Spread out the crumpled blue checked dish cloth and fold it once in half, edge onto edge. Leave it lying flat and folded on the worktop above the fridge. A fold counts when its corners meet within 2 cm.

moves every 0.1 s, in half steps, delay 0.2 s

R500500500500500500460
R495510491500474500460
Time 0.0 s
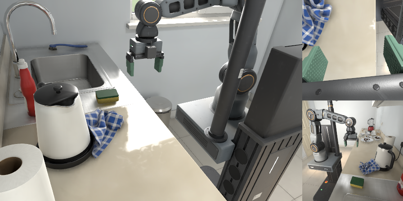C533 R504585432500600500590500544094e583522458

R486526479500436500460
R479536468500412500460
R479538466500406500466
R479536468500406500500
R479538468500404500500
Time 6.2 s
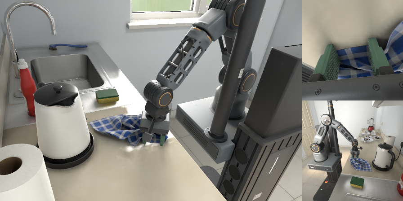C533 R516639404500600500401500511049e567532439

R527506533500538498500
R527506535500538500500
R527506535502538500500
R522506526502530498500
R511506513
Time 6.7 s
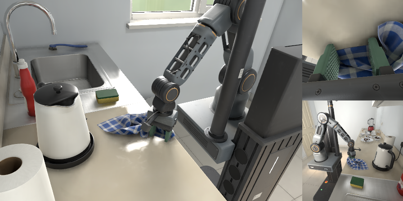C533 R522639411500600499410500544049e571528444

hold
hold
R504506502500500500500
R500492500
R502464502
R498438502
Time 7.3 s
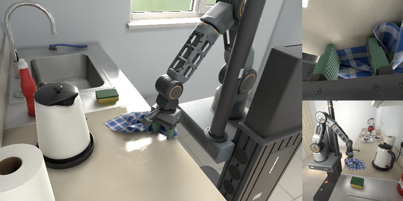C533 R525639415500600500417500556049e573527446

R487434505500496500500
R469448505500492500482
R441472511500482500500
R418490516500474500500
R406498521502470500500
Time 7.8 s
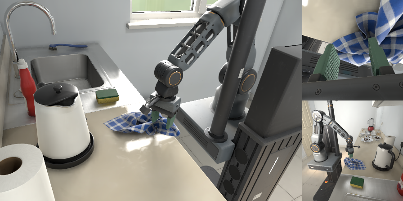C533 R522626415500600500415500553049e579524450

R404500521502470500500
R404502519500470500500
R404506519500470502500
R410510518500472502500
R416516516500474502500
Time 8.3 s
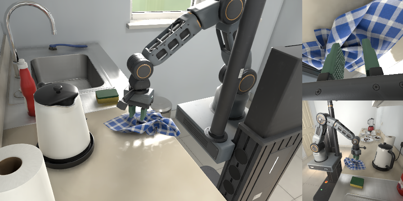C533 R498624420501600500404501529031e564531448

R416522516500474500500
R424524515500476500500
R455516510500486502500
hold
hold
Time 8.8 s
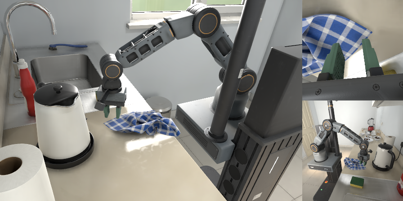C533 R475629425501600500400501504031e547543447

hold
R498504500
R498522498
R496538498
R496546498
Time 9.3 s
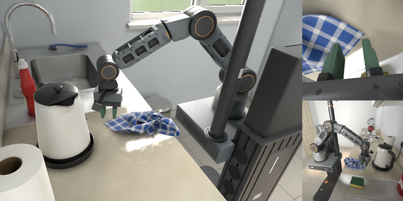C533 R473630425500600500400500502031e546544447

R496542498
R498526498
R500512500
R502510500502498500500
R502506500502498500490
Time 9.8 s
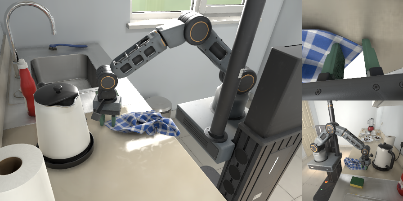C533 R472639425500600500400500503031e543548446

R502506500500500500490
R500504500500500500490
hold
R500504500500500500490
R502504500500500500490
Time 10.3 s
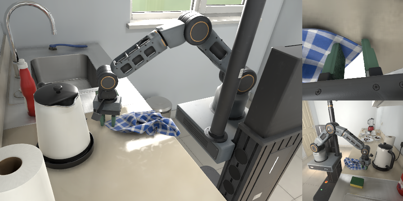C533 R472639425500600500400500502026e543548446

R500504502500500500492
R500504500500500500494
hold
hold
hold
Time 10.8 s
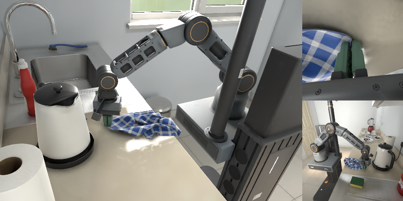C533 R472639425500600500400500502003e543548446

hold
R514462505500496500500
R527424511502494500500
R533400515500492500500
R533400515500490498497
R531402515500490498500
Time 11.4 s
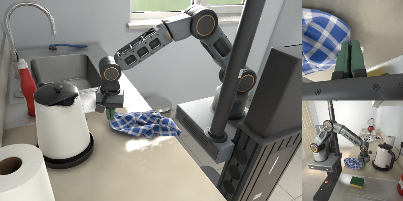C533 R476628426499600500400499499003e547543447

R533404513500492500500
R533404513500492500509
R531404513500490498500
R531402513500490498500
R531406513500492500500
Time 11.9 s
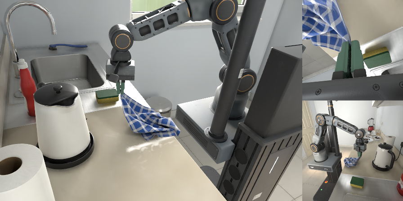C533 R484602430500600500401500490002e561531452

R519440508502494500500
R506480503
R498502500500500498500
hold
hold
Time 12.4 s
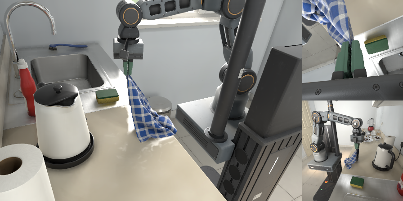C533 R489587432500600501401500484002e570527454

R500500500
hold
hold
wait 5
R514460505500496500500
R527422511500492500500
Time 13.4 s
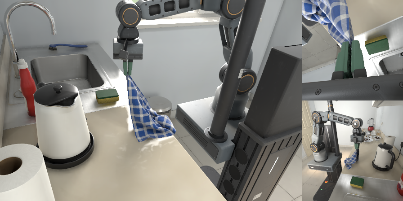C533 R489587432500600500401500485002e570527454

R543412518500490502500
R554428523500490500500
R568450528500488498500
R581466532500488498500
R589476536500488500500
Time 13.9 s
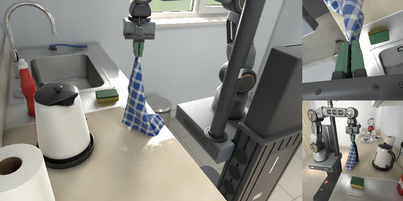C533 R500569436500600500403500477002e579523457

R591480539500486500500
R593484539500486498500
R589488536500488498500
R575508531500490500500
R558532525500490500500
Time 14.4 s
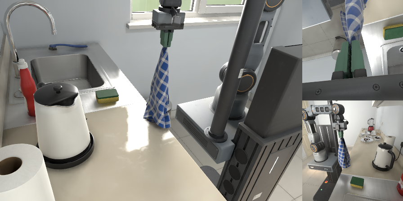C533 R524564446500600500406500465002e603520463

R537562515
R521584508500496498500
R513596507
R511600507500498500500
R514600505500498500500
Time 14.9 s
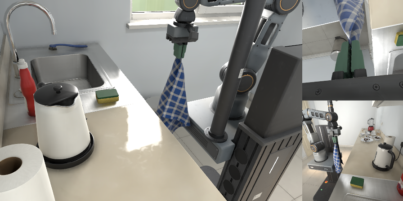C533 R535578451500600500409500459002e618522466

R512600505500496500500
R510598505
R510596505500498500500
R504592500
R496588498
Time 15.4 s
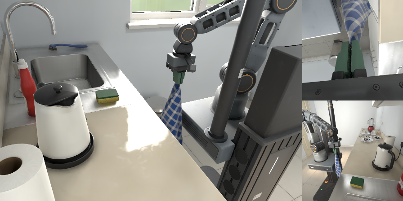C533 R538605452500600500410500457002e615521465

R487580493500498502500
R479570490
R475562488
R473556487
R471546485
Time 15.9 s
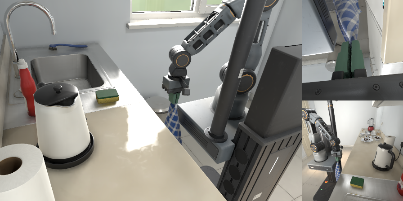C533 R535628451500600500410500456002e598520462

R467532483
R465518483500500500500
R465508485
R465502485
R463500483
